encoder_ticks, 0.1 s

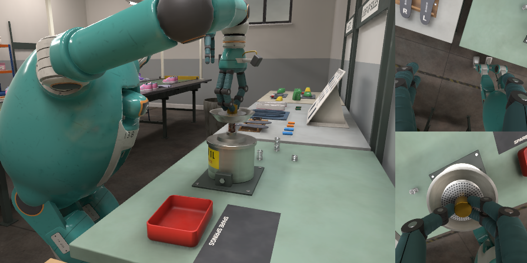R joints 119 54 -70 105 106 -96 -154, 449 -73 208, 0 0 -100, -60 -80 0, 17, tips 0 -16 144, 12 17 146, -12 17 146. L joints 158 106 -102 115 -60 110 -47, 353 361 322, 0 0 -100, 0 -100 0, 126, tips 0 75 145, 12 -74 147, -12 -74 147. Torso joints 413. Base. Camera 441 -880 333, -10 97 -24, 99 11 -1
3402,2664,1251,3246,3253,953,292,17,0,-16,144,12,17,146,-12,17,146,3849,3257,885,3359,1370,3298,1514,126,0,75,145,12,-74,147,-12,-74,147,413,0,0,2048

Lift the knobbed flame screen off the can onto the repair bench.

3402,2664,1250,3246,3253,953,295,2,0,2,136,12,1,140,-12,2,140,3849,3257,885,3359,1370,3299,1514,126,0,75,145,12,-74,147,-12,-74,147,413,0,0,2048
